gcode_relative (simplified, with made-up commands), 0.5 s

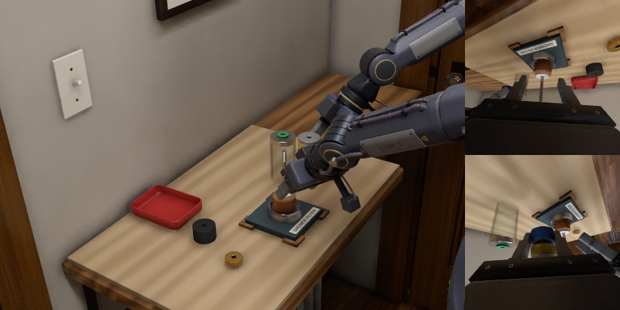R 495 2 983, 46 46 -76, -70 71 0, 45. L 476 133 975, 53 -37 -76, 57 82 0, 61. Camera 92 1058 1627, 43 -76 -50, -88 -47 -5

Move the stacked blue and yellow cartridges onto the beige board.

T1 G91 G1 X-5.1 Y-34.6 Z-60.1 A0.1 B-0.1 C0.7 S41.2
T2 G91 G1 X1.9 Y-1.9 Z-1.7
